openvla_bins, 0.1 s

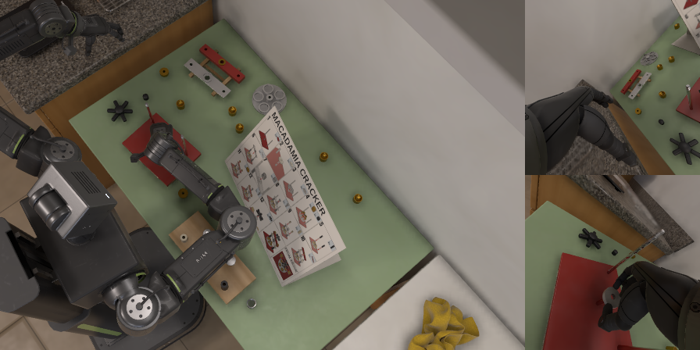R -308 -97 1601, -5 33 94, -21 -93 31, 17, tips 14 18 90, 14 59 92, 5 36 59, -8 34 52, -18 33 48. L -430 -354 1451, -4 33 94, -85 49 -21, 81, tips 13 11 103, 20 -89 104, 5 -90 105, -8 -33 56, -18 -33 50. Base. Camera 1550, 4 -33 -94

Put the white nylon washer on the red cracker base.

128 129 129 128 128 128 48 128 128 128 128 128 128 128 128 128 128 128 128 128 128 128 128 128 128 128 128 128 255 128 128 128 128 128 128 128 128 128 128 128 128 128 128 128 128 128 128
